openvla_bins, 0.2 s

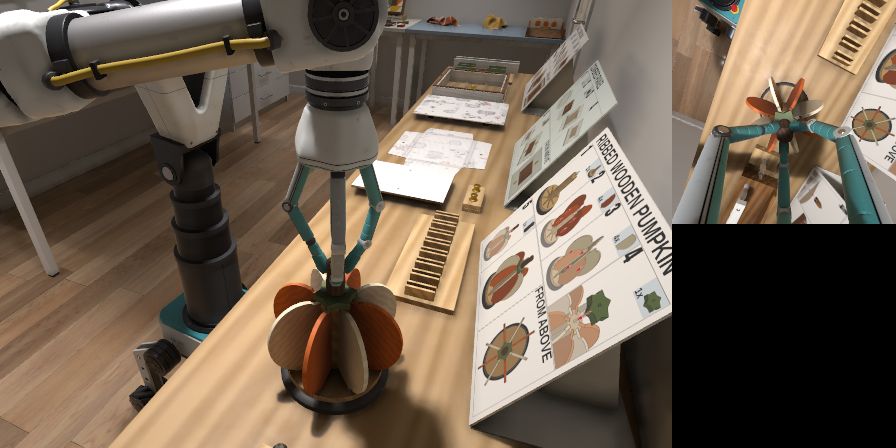R -1 54 523, -1 84 54, 89 25 -38, 15, tips 0 -13 198, 13 8 199, -12 7 199. Camera 1303, 1 -85 -53

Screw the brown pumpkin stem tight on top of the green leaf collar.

128 129 129 128 140 136 2 128 128 128 128 128 128 128 128 128
